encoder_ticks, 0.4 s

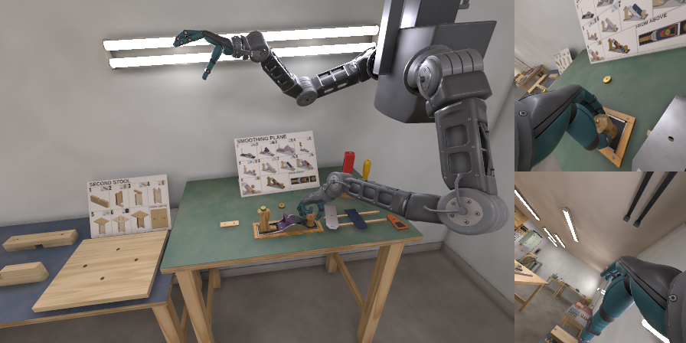R joints 67 -2 -43 78 1 -45 37, 720 127 651, 75 34 -57, 52 24 82, 96, tips 15 -12 123, 21 106 124, 4 106 125, -13 107 122. L joints -7 43 -47 118 0 -49 38, 325 126 51, -1 1 -100, -90 43 1, 35, tips 16 -21 124, 24 -71 125, 6 -71 125, -10 -41 59. Torso joints 599. Base. Camera 436 903 680, 11 -87 -47, -99 -10 -5
2808,2022,1557,2941,2059,1536,2474,96,15,-12,123,21,106,124,4,106,125,-13,107,122,1964,2533,1510,3385,2046,1490,2480,35,16,-21,124,24,-71,125,6,-71,125,-10,-41,59,599,0,0,2048

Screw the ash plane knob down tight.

2808,2022,1557,2941,2060,1536,2473,96,15,-12,123,21,106,124,4,106,125,-13,107,122,2293,2668,1236,3311,2609,1677,1889,19,15,-31,123,23,-64,124,6,-66,124,-10,-42,57,599,0,0,2048
